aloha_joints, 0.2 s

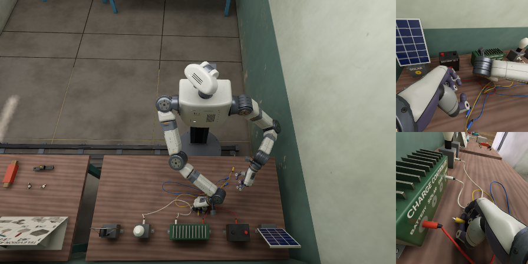R joints 55 -9 -74 46 16 -105 164, 618 -27 -1, 44 -8 -90, -22 -97 -3, 0, tips 17 35 106, 20 56 108, 6 44 65, -10 41 58, -21 41 52. L joints 3 45 -2 130 57 -67 49, 463 196 179, 2 -62 -78, -100 -4 0, 11, tips 17 -29 106, 18 -65 108, 6 -43 74, -10 -40 66, -22 -39 60. Torso joints 722. Base. Camera 735 -82 1518, -41 4 -91, 1 100 4
[0.048, 0.793, -0.042, 2.268, 1.001, -1.161, 0.847, 0.11, 0.017, -0.029, 0.106, 0.018, -0.065, 0.108, 0.006, -0.043, 0.074, -0.010, -0.040, 0.066, -0.022, -0.039, 0.060, 0.962, -0.162, -1.298, 0.800, 0.277, -1.838, 2.864, 0.00, 0.017, 0.035, 0.106, 0.020, 0.056, 0.108, 0.006, 0.044, 0.065, -0.010, 0.041, 0.058, -0.021, 0.041, 0.052, 0.722, 0.000, 0.000, 0.000]

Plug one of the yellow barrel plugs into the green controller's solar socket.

[0.049, 0.793, -0.042, 2.268, 1.001, -1.162, 0.847, 0.11, 0.017, -0.028, 0.106, 0.017, -0.066, 0.108, 0.006, -0.044, 0.074, -0.010, -0.040, 0.066, -0.021, -0.039, 0.060, 0.982, -0.026, -1.297, 1.023, 0.373, -1.828, 2.833, 0.00, 0.019, 0.046, 0.100, 0.021, 0.044, 0.101, 0.006, 0.045, 0.063, -0.011, 0.042, 0.056, -0.021, 0.042, 0.051, 0.722, 0.000, 0.000, 0.000]
